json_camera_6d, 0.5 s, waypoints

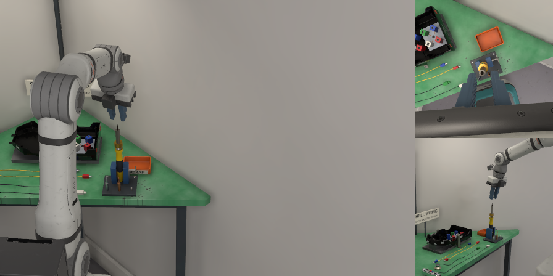R -251 -64 1936, 3 62 79, 96 20 -19, 21. Camera 1409, 3 -79 -62
{"arm": {"position": [-0.251, -0.064, 1.936], "rotation": [0.271, -0.761, 0.589, 0.962, 0.197, -0.189], "gripper": 0.021}}

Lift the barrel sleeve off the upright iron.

{"arm": {"position": [-0.256, -0.016, 1.978], "rotation": [0.388, -0.732, 0.561, 0.920, 0.269, -0.285], "gripper": 0.026}}
